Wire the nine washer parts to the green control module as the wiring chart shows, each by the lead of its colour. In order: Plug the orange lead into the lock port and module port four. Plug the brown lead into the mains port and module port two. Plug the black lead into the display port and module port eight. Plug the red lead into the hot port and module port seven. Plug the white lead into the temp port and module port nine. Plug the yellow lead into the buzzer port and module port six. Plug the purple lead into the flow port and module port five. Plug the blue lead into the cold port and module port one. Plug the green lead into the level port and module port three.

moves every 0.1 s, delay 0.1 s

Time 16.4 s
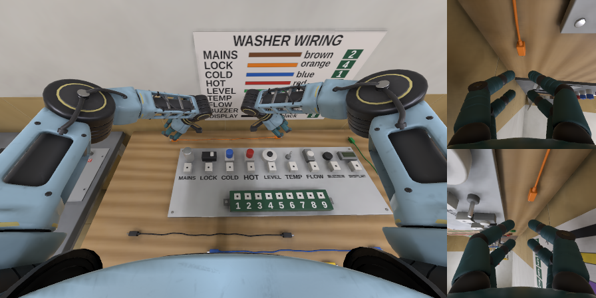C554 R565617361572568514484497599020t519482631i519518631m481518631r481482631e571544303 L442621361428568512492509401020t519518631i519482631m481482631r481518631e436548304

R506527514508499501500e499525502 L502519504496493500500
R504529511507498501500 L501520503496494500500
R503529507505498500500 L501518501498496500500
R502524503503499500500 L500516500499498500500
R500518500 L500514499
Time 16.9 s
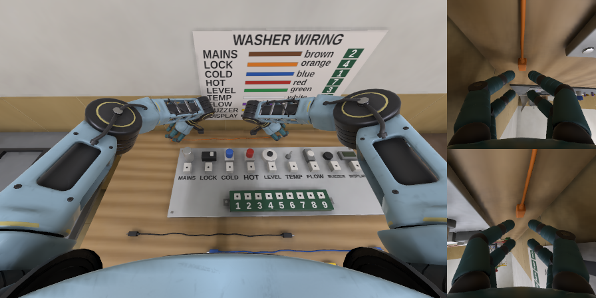C554 R567628366571567520483489598020t519482631i519518631m481518631r481482631e570553303 L442629362427568502500504400020t519518631i519482631m481482631r481518631e444557303

R500510499 L499510498
hold
R500501499
hold
hold
L500499499
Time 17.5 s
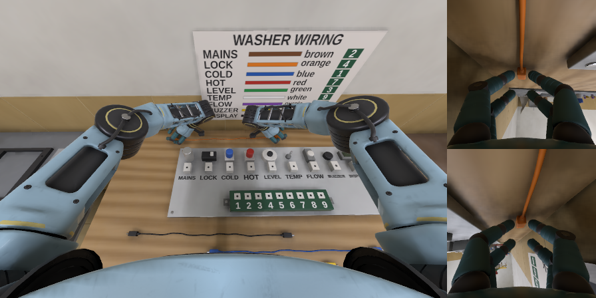C554 R567631366571567521483488598020t519482631i519518631m481518631r481482631e569555303 L442631362427568502500504400020t519518631i519482631m481482631r481518631e445559303

hold
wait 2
Rt500504500i500495500m500495500r500505500 Lt500496500i500505500m500505500r500495500
hold
Rt500504500m500495500 Lt500496500i500506500m500505500r500495500
R499498499t500504500i500495500m500495500r500505500 Lt500496500i500506500m500506500r500495500
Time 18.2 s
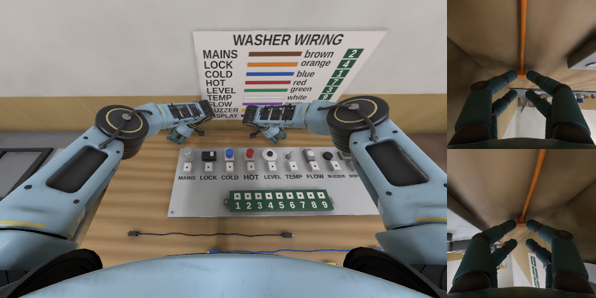C554 R567631366571567521483488598013t519485631i519515631m481514631r481486631e569554303 L442631362427568502500504400012t519515631i519486631m481486631r481513631e445560303

Rt500500501i500499500m500499500r500501500 Lt500501500i500501500m500505500r500495500
Rt500508496i500486494m500486494r500513494 Lt500501500m500506500r500495500
R500499499t500517491i500473485m500475485r500524486 Lm500506500r500495500
Rt500520489i500470482m500472482r500527483 Lr500495500
Ri500472483m500478485r500522486 Lt500495498i500510496m500507496r500494497
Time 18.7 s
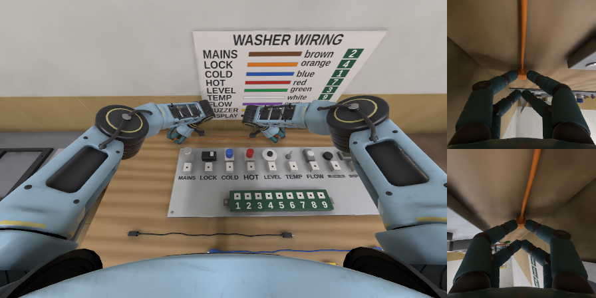C554 R567631366571567521483488598008t519488630i519512630m481505628r481494628e569554303 L442631362427568502500504400013t519515631i519486632m481493632r481507631e445560303

Rt500520490i500469481m500476484r500524485 Lt500485494i500523489m500520488r500481489
Rt500521489i500468480m500475483r500525484 Lt500477488i500534479m500531477r500470478
Ri500467479r500525483 Lt500476487i500535477m500532476r500468476
hold
Li500535476
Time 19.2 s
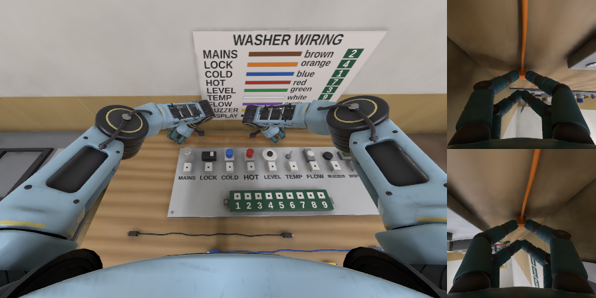C554 R567631366571567521483488598007t519488630i519512630m481504628r481495628e569554303 L442631362427568502500504400007t519513630i519489631m481496630r481505630e445560303

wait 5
R500500499
L500500498
hold
R500500498
L499500499
hold
hold
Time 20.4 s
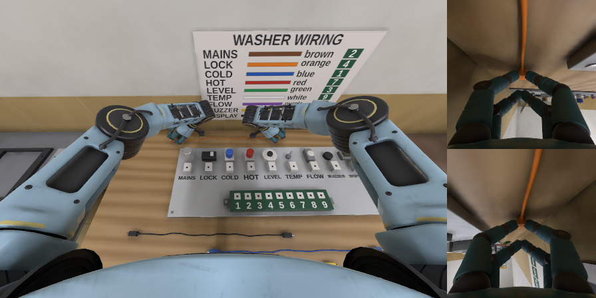C554 R567631366571567521483488598007t519488630i519512630m481504628r481495628e569555303 L442632362427568502500504400007t519513630i519489631m481496630r481505630e445560303

hold
Rt500519491m500495498r500504499
Ri500468480m500510503r500489503
Rm500510502
Rm500509502r500490502
Rm500509501r500490501
Rm500510501r500490501
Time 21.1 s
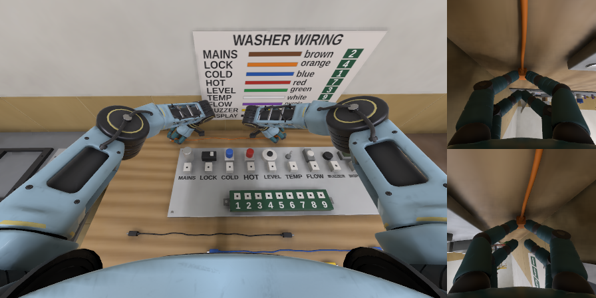C554 R567631366571567521483488598007t519488630i519512630m481514630r481484630e569555303 L442632363427568502500504400007t519513630i519489631m481496630r481505630e445560303

Rm500510501r500490501
hold
hold
hold
R500491495 L499491495
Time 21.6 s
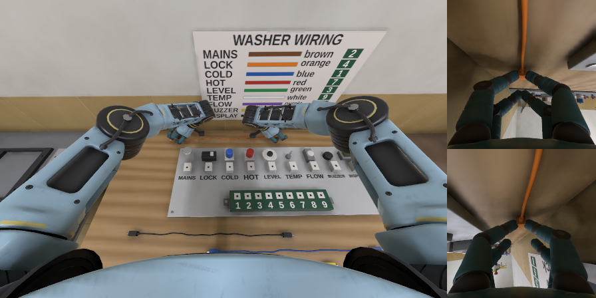C554 R567631366571567521483488598007t519488630i519512630m481524631r481474631e569555303 L442632363427568502500504400007t519513630i519489631m481496630r481505630e445560303

R500481491500500503500 L499481491500500497500
R502468485500502512500 L498468488501500488500
R503459482501503523500 L497459485501500477500
R502457484503504533500 L497456488504501468500e429455487
R501461490505504538500 L499459492507502462500e427463478
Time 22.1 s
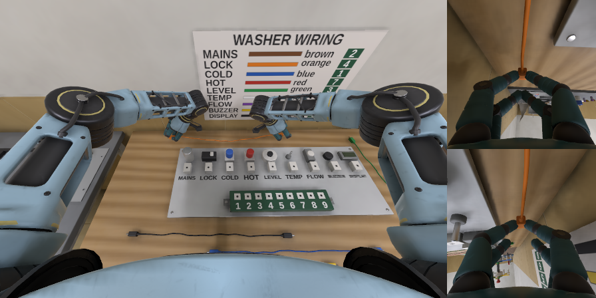C554 R567620360555581521488483598007t519488630i519511630m481525631r481473631e586544298 L442620358443582504500505400007t519513630i519489631m481496630r481505630e426546302

R499467493508504540500 L502466495510503460500e430475471
R497473495510502541500 L504472497511504460500
R496477494511501540500 L506476497512505462500
R495480493512499540500 L507479496513507463500
R493483491512498541500 L510482496513509462500
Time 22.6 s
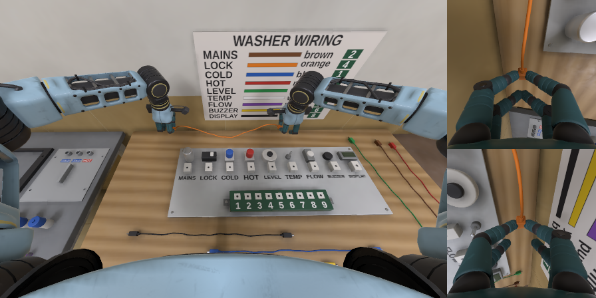C554 R564609358502595532505467594007t519488630i519511630m481525631r481473631e610543281 L445609357497598521501521402007t519513630i519489631m481496630r481505630e398540288

R491485489512496542500 L512483496513511460500
R488485485512494542500 L515484497512512460500
R486486479510494541500 L518485496510513461500
R482487466505494537500 L524487493506512465500
R479489453499495531500 L530488488500510470500e495515493
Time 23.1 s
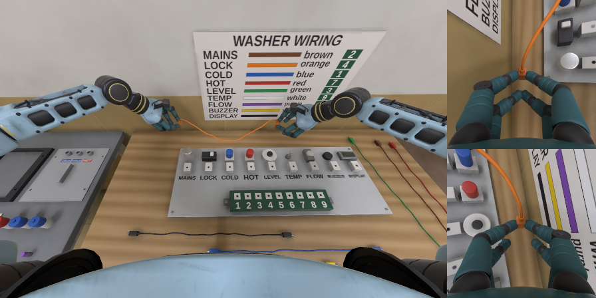C554 R557603351448574543520462590007t519488630i519511630m481525631r481473631e623550261 L454602356553579530500535406007t519513630i519489631m481496630r481505630e385549275

R476491441491497521500 L534492482492506479500e502507503
R474495434484499511500 L536495478484503489500
R473497433478499505500 L536498477479502495500
R474499437477499502500 L535499479477501498500t500478489
R477499446479499501500 L530499482480500499500
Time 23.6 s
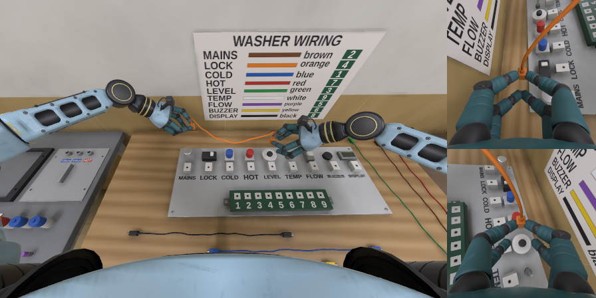C554 R546600325434570527524486596007t519488630i519511630m481525631r481473631e627551248 L469600347568573510500514401007t519513630i519489631m481496630r481505630e388551279

R482499457484499500500 L525499486485500500500
R488499472 L515499491
hold
R498500495498500500500
hold
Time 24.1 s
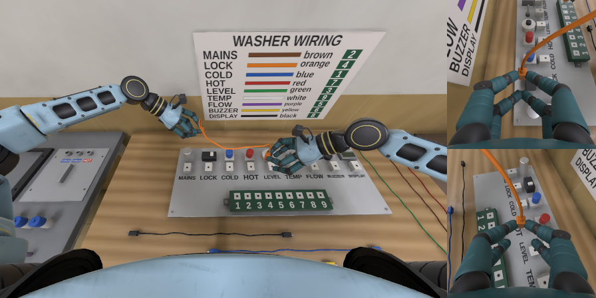C554 R541600313434573517524499597007t519488630i519511630m481525631r481473631e627551246 L476600343568573500500500400007t519513630i519489631m481496630r481505630e391550283

hold
hold
hold
hold
B499500500
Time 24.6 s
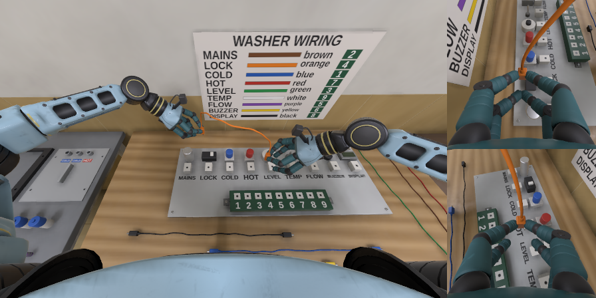C554 R541601313434573517524500597007t519488630i519511630m481525631r481473631e627551246 L476600343568573500500500400007t519513630i519489631m481496630r481505630e391550283

B491498500
B476494500
B462491500
B456490499
R501498495 B459491499
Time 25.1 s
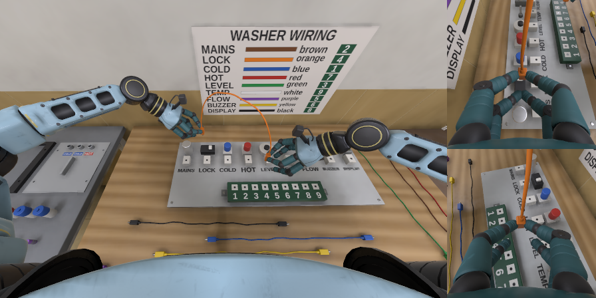C554 R541600312434573517524500597007t519488630i519511630m481525631r481473631e627551245 L476600343568573501500501400007t519513630i519489631m481496630r481505630e391550282

B470493500
B486497500
Li500536475
hold
L499500500
